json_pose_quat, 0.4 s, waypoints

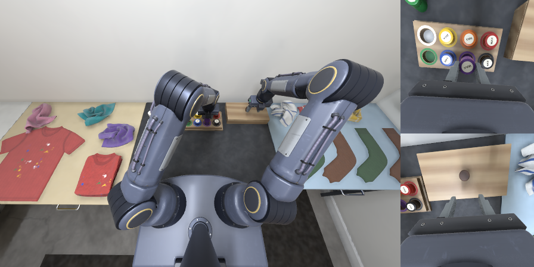R 560 -318 928, 21 0 -98, -1 -100 0, 53. L 529 -44 899, 21 0 -98, -1 -100 0, 37. Base. Head 0 60. Camera 40 -2 1552, 50 0 -87, 0 -100 0
{"right": {"position": [0.560, -0.318, 0.928], "rotation": [0.000, -0.995, 0.005, -0.104], "gripper": 0.053}, "left": {"position": [0.529, -0.044, 0.899], "rotation": [0.001, 0.994, -0.006, 0.105], "gripper": 0.037}, "base": [0.000, 0.000, 0.000], "head": [0.001, 1.048]}

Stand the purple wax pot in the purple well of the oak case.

{"left": {"position": [0.529, -0.046, 0.879], "rotation": [0.002, 0.994, -0.006, 0.106], "gripper": 0.033}}
